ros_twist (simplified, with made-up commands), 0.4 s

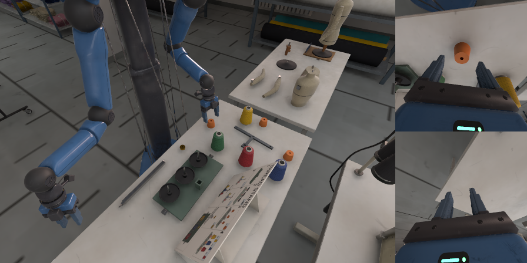R 434 -551 134, 19 -8 -98, 40 92 0, 40. L 217 226 69, 21 1 -98, -8 100 0, 76. Base. Camera 901 -305 884, -57 36 -74, 55 84 -1

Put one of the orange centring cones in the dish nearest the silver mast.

right_twist: {linear: {x: 0.000, y: 0.000, z: 0.000}, angular: {x: 0.00, y: 0.00, z: 0.00}}
right_gripper: {position: 0.040}
left_twist: {linear: {x: 0.002, y: -0.001, z: -0.024}, angular: {x: 0.00, y: 0.00, z: 0.00}}
left_gripper: {position: 0.076}
cmd_vel: {linear: {x: 0.000, y: 0.000}, angular: {z: 0.000}}
